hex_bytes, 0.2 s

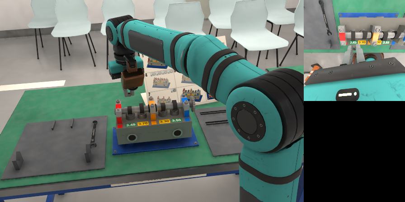R -105 493 854, 1 100 0, 94 -1 33, 12. Camera 1500, -3 53 85, 100 5 0

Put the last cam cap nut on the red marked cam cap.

80E6B58F57FD80072CFFF
